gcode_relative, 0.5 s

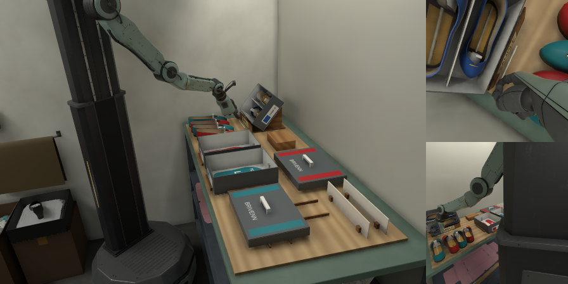R 105 744 93, -48 81 -34, 43 -12 -89, 0, tips 42 93 114, 37 132 145, 7 48 77, -13 46 71. Base. Camera 1367 -787 767, -62 66 -41, 75 66 -7

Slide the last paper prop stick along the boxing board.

G91 G1 X12.9 Y-10.7 Z-9.0 A0.3 B-0.4 C0.0 S0.0
